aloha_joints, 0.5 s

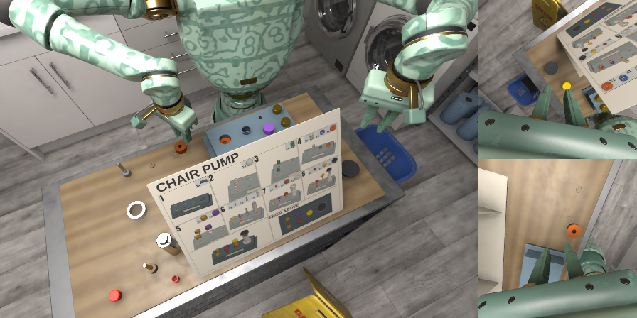R joints 138 50 -138 130 122 -74 137, 380 -241 130, 0 1 -100, -77 -64 -1, 26. L joints 106 32 -79 82 145 -134 67, 541 185 256, 0 -1 -100, -55 -83 1, 24. Torso joints 319. Base. Camera 817 -162 729, -48 8 -87, 22 98 -3
[1.848, 0.563, -1.383, 1.434, 2.524, -2.332, 1.175, 0.21, 2.412, 0.881, -2.408, 2.260, 2.126, -1.299, 2.387, 0.23, 0.319, 0.000, 0.000, 0.000]

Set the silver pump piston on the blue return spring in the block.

[1.846, 0.563, -1.383, 1.432, 2.523, -2.332, 1.174, 0.21, 2.216, 1.351, -2.135, 2.119, 2.164, -1.750, 1.943, 0.23, 0.320, 0.000, 0.000, 0.000]
